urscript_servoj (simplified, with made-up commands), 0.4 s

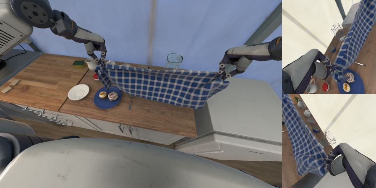R joints 91 75 -64 125 -89 77 -157, 453 -261 325, 0 0 -100, 87 50 0, 0, tips 16 30 124, 23 45 124, 6 43 123, -10 43 56, -22 42 51. L joints 94 74 -68 124 95 -76 17, 451 248 327, -1 1 -100, -82 57 1, 0, tips 15 -33 125, 24 -46 124, 6 -49 125, -10 -43 56, -22 -42 51. Torso joints 760. Base. Camera 121 7 590, 55 10 -83, 17 -98 0
right: servoj([1.5844, 1.3039, -1.1235, 2.1877, -1.5465, 1.3449, -2.7445])
right: rq_move(255)
right: set_thumb([0.016, 0.030, 0.124])
right: set_index([0.023, 0.045, 0.124])
right: set_middle([0.006, 0.043, 0.123])
right: set_ring([-0.010, 0.043, 0.056])
right: set_little([-0.022, 0.042, 0.051])
left: servoj([1.6425, 1.2999, -1.1926, 2.1633, 1.6598, -1.3182, 0.2982])
left: rq_move(255)
left: set_thumb([0.015, -0.033, 0.125])
left: set_index([0.024, -0.046, 0.124])
left: set_middle([0.006, -0.049, 0.125])
left: set_ring([-0.010, -0.043, 0.056])
left: set_little([-0.022, -0.042, 0.051])
set_torso([0.760])
set_base([0.000, 0.000, 0.0000])

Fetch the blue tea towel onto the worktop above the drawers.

right: servoj([1.5856, 1.3006, -1.1235, 2.1877, -1.5480, 1.3475, -2.7418])
right: set_thumb([0.018, 0.061, 0.112])
right: set_index([0.018, 0.032, 0.117])
right: set_middle([0.004, 0.032, 0.117])
right: set_ring([-0.010, 0.044, 0.056])
left: servoj([1.6417, 1.3026, -1.1925, 2.1618, 1.6614, -1.3169, 0.2940])
left: set_thumb([0.020, -0.069, 0.109])
left: set_index([0.018, -0.032, 0.117])
left: set_middle([0.005, -0.035, 0.116])
left: set_little([-0.021, -0.042, 0.051])
set_base([0.000, 0.056, 0.0015])
